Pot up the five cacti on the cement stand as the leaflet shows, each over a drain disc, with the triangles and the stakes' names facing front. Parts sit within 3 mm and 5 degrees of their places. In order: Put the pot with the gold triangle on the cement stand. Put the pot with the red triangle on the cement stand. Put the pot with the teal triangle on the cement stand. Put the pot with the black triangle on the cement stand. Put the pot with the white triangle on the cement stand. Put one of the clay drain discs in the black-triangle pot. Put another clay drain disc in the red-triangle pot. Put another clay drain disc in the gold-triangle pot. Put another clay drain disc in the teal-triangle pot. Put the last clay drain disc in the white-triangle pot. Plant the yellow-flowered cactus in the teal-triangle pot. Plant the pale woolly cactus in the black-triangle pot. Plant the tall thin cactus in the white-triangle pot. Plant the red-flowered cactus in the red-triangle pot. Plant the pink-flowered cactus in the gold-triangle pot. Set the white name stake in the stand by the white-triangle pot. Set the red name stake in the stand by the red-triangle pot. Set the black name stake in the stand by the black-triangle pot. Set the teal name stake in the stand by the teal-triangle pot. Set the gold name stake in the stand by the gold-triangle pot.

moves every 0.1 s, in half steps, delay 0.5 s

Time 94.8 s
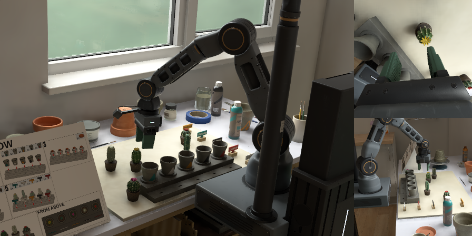C521 R480681668497600498470501595053e543582646

hold
R500502500
R500508498
R499518496
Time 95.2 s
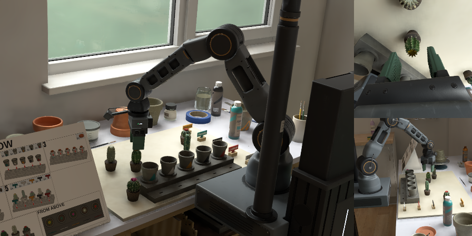C521 R476684672500600500479500598053e540585647

R498534498
R500548500
R502546500
R502536500
R500524500
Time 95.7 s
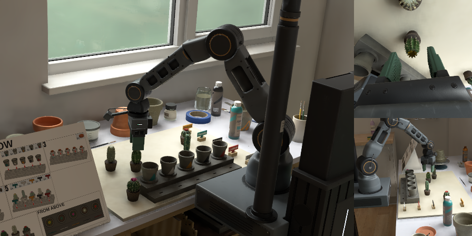C521 R476685671500600500479500598053e539585647

R500518500
hold
hold
hold
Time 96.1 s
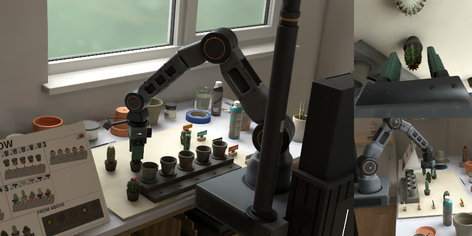C521 R476694671500600500479500598053e535588649

R500500500500500500460
R500500500500500500460
R500500500500500500460
R500500500500500500460
